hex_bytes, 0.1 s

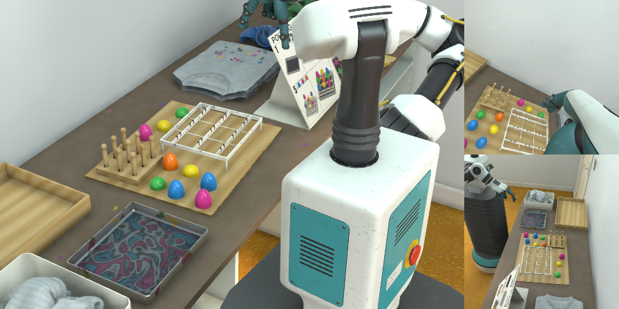R 74 585 1359, -17 98 1, -76 -14 63, 96, tips 15 -12 123, 24 105 124, 6 106 125, -10 40 66, -21 39 60. Base. Camera 1025, 0 56 83, 100 0 0

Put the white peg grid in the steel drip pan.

79887D8C17E282D848000800800800800800800800800800800800800800800800800800800
